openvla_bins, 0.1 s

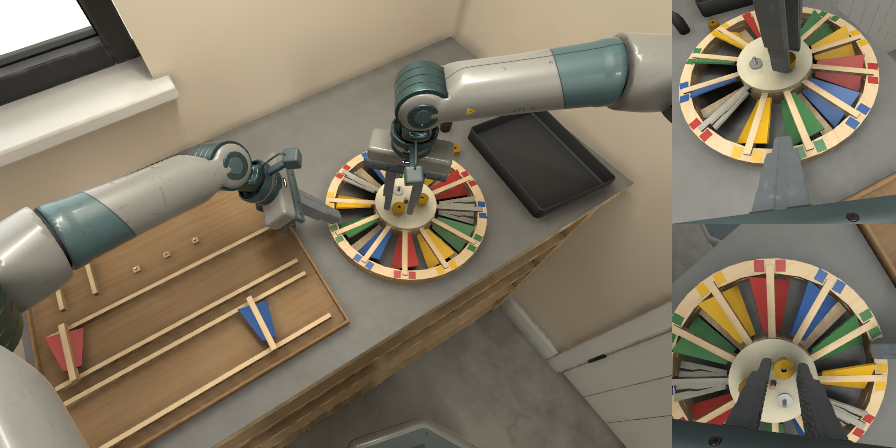R 121 -38 740, 3 51 86, -97 -21 16, 32. L -7 -16 760, 63 27 73, 23 83 -50, 0. Base. Camera 1549, -3 -51 -86

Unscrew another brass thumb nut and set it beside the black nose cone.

128 128 128 129 150 166 64 128 128 128 128 128 128 0 128 128 128
